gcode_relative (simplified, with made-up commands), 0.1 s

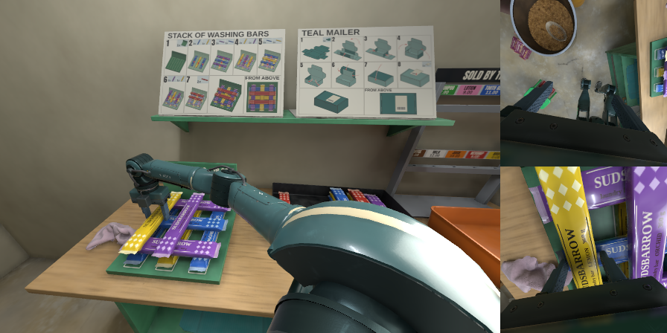R 629 -265 75, 1 -1 -100, -87 -50 -1, 59. L 423 228 361, 0 0 -100, 0 -100 0, 110. Base. Head -55 26. Camera 82 -75 506, 52 -74 -44, -82 -57 0

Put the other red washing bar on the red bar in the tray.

T1 G91 G1 X0.1 Y0.2 Z6.1
